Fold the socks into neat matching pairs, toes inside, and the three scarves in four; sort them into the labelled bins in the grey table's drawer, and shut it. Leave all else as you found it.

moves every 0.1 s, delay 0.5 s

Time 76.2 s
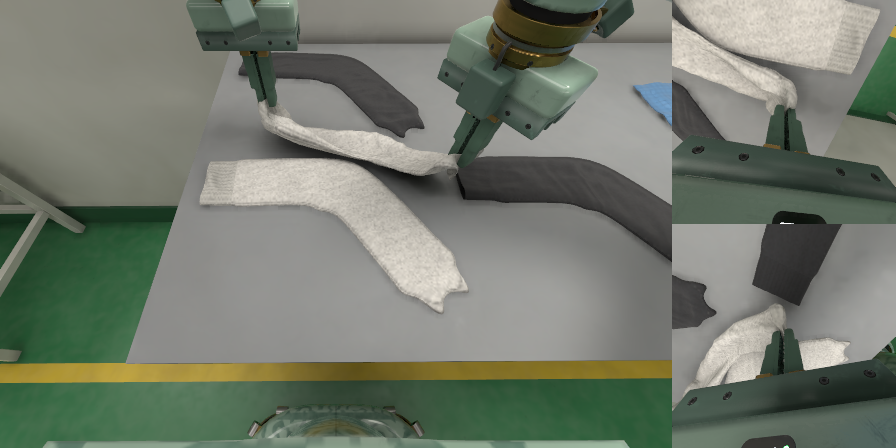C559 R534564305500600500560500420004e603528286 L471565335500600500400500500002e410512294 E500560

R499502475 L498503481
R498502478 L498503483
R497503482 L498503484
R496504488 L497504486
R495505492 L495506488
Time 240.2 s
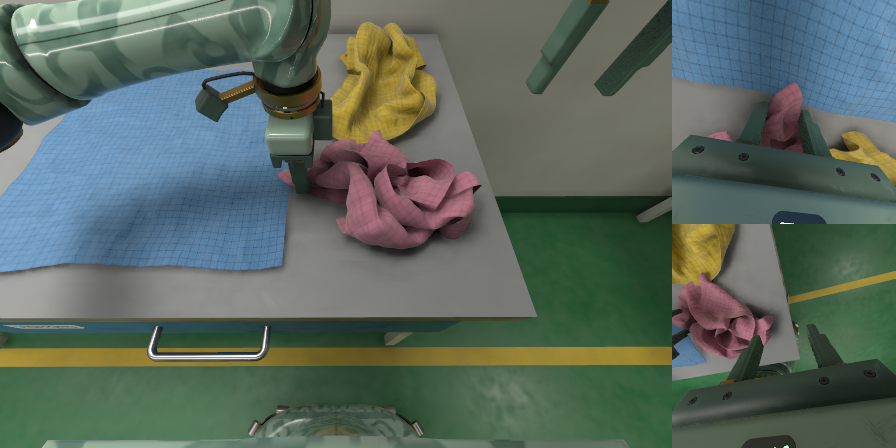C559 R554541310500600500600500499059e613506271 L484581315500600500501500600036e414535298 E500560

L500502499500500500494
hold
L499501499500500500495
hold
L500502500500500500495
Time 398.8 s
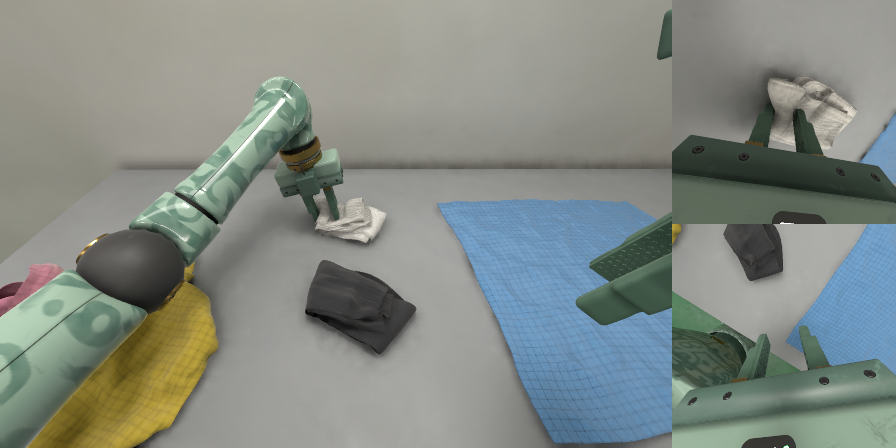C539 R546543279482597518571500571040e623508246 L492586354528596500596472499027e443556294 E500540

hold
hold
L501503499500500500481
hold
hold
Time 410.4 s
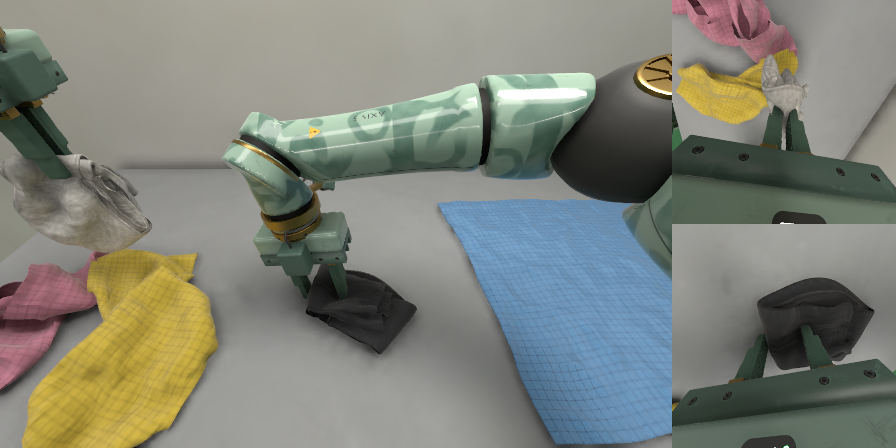C539 R493586309527596495595473483045e548518293 L416541319500600509501491600007e376514261 E500540

R503501500
R503502499500500500495
R503502499
R503502499500500500494
R503502499
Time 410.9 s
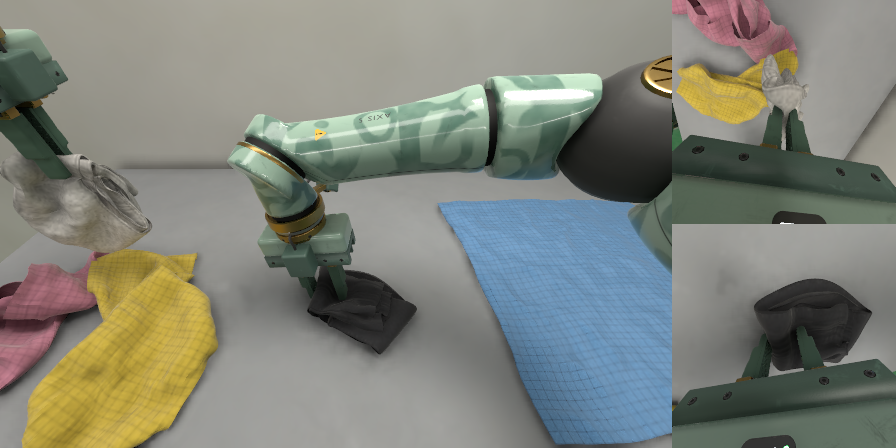C539 R495587309527596495595473483028e549518293 L416541319500600509501491600007e376514261 E500540

R503502499
R503502499
hold
hold
R501502500500500500491
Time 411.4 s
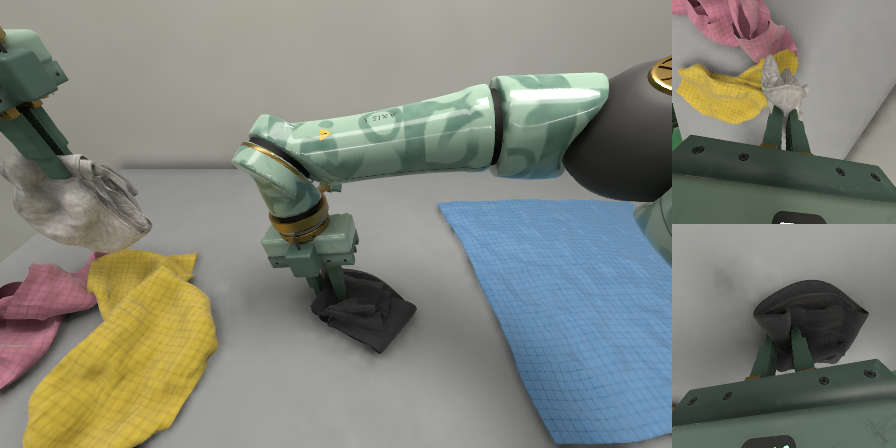C539 R496587309527596495595472483019e550518293 L416541319500600509501491600007e376514261 E500540

R502502500500500500491
R502502499500500500492
R501503500500499501494
R500503500500499501494
R501503500500500500494
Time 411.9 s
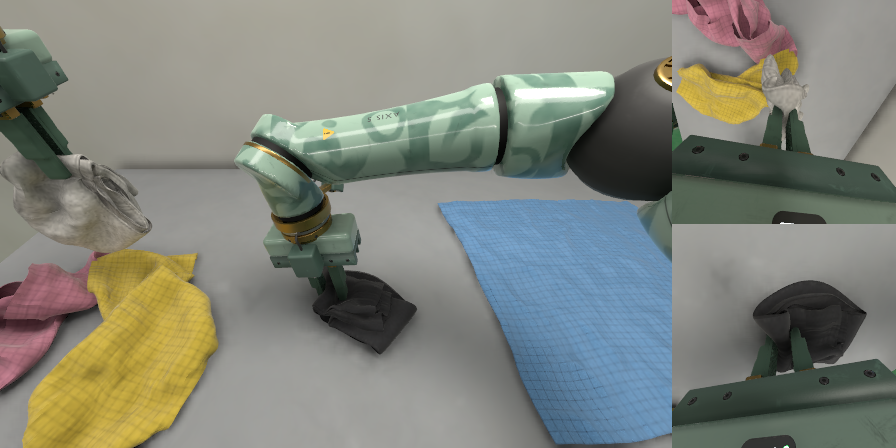C539 R496586309527596495595472483017e551518293 L416541319500600509501491600007e376514261 E500540

R501503500
R500503500500500500495
R500503500500500500495
R501503500500500500495
hold
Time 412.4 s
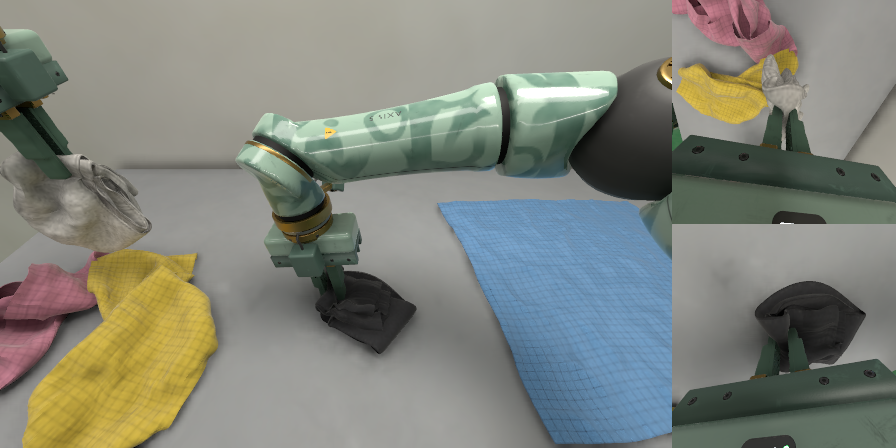C539 R497586309527596495595473483011e551518293 L416541319500600509501491600007e376514261 E500540

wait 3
R501496500
R503492499
R504488499500499501500
R505484498
R506481497
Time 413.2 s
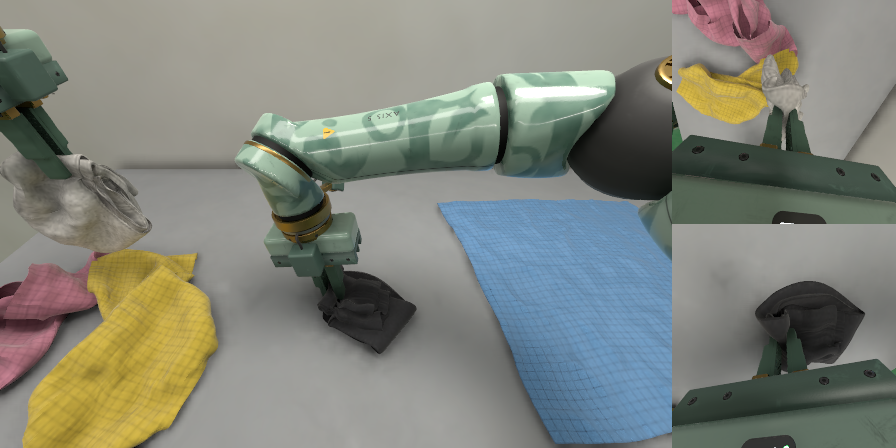C539 R497586309527596495594472483009e551518293 L416541319500600509501491600007e376514261 E500540

R507479497501499500500
R508478498501498501500
R509479497502498502500
R510479496503497503500
R510478496503496504500
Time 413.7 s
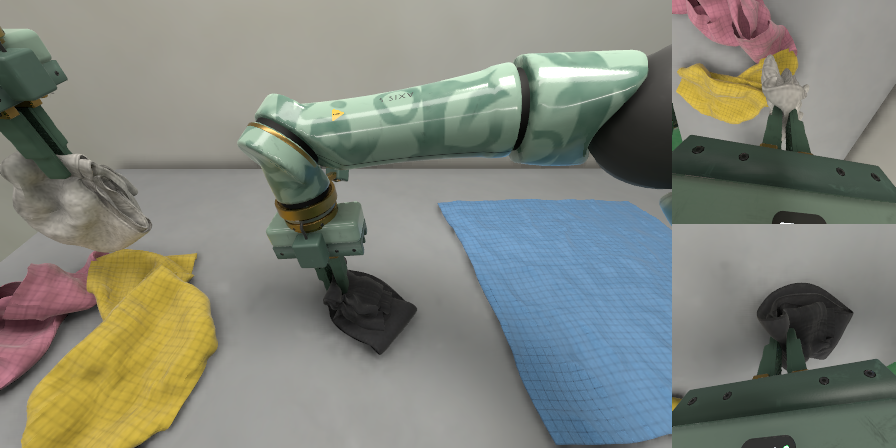C539 R499580308526596495595473483008e554513292 L416541319500600509501491600007e376514261 E500540

R511478496502496505500
R511478495502495505500
R511479495502495504500
R510479496501494504500
R510480496500493504500
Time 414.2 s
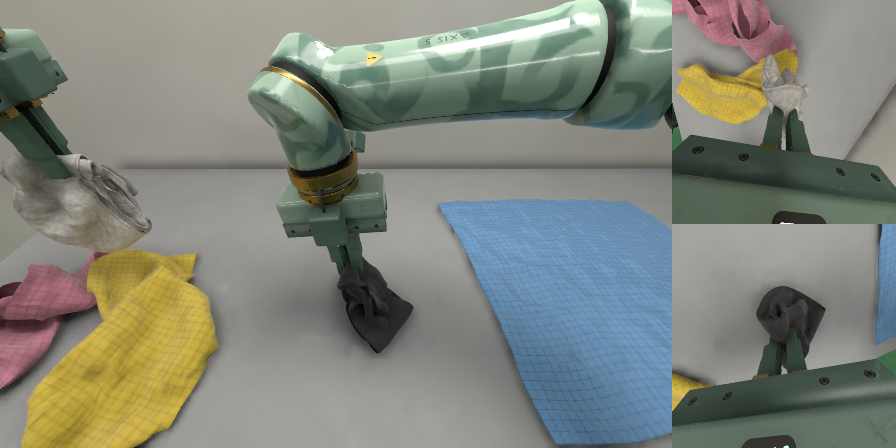C539 R503569307522597500597478487008e562506288 L416541319500600509501491600007e376514261 E500540

R510481496500493505500
R509482497500494504500
R507484497500494504500
R506486497500495503500
R506489497500496502500
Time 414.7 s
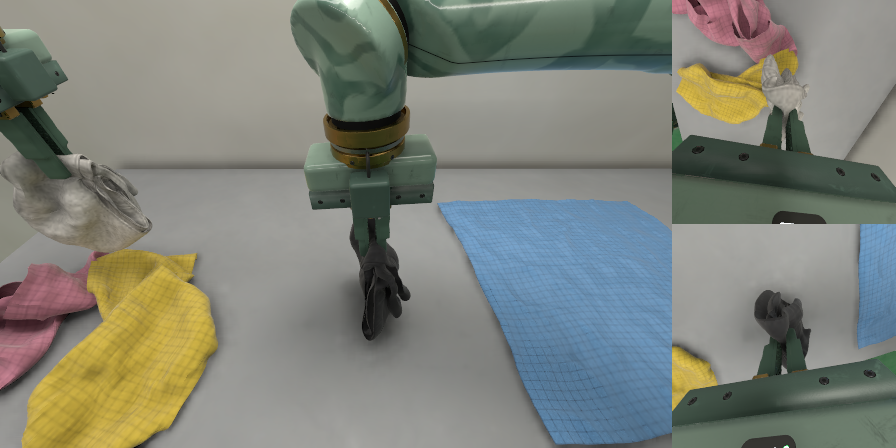C539 R509557305513599504599487496008e574501284 L416541319500600509501491600007e376514261 E500540

R503493498500497502500
hold
hold
hold
hold
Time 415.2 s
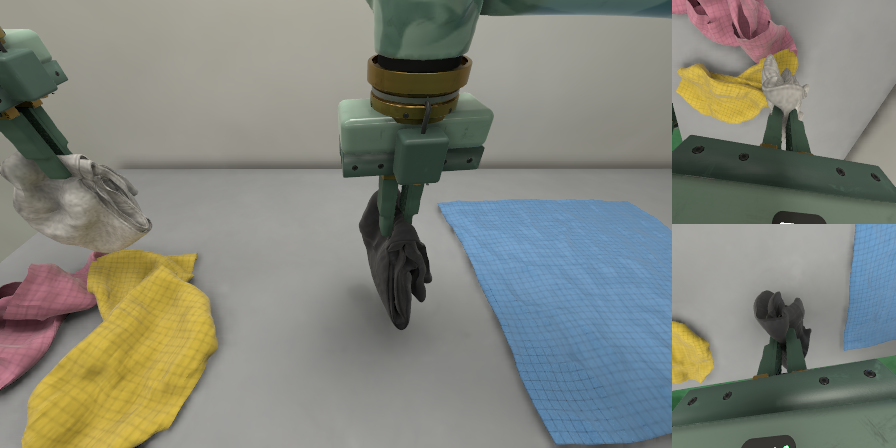C539 R513549304506600505600494507008e581499280 L416541319500600509501491600007e376514261 E500540

hold
hold
hold
hold
B500498500
